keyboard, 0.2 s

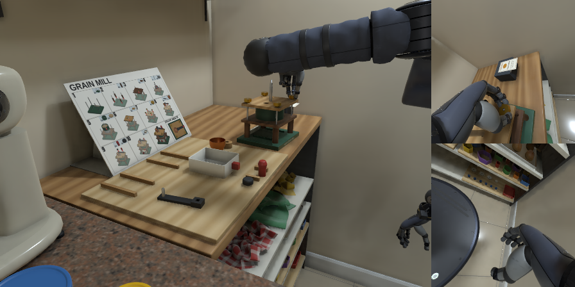R 780 820 1003, 24 93 -28, -60 37 70, 60, tips 15 9 125, 21 84 126, 4 85 125, -12 85 122, -28 87 109. L 290 240 1151, -1 100 -1, 12 -1 -99, 18, tips 18 -31 123, 23 -63 125, 6 -65 125, -10 -40 62, -21 -39 57. Camera 1308, 0 35 94, 100 1 0

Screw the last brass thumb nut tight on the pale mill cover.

R> x1 L> s1 e19 x15 thumb -1 -1 0 index 0 1 -1 middle 0 1 0 ring 0 0 -1 little 1 -1 -1
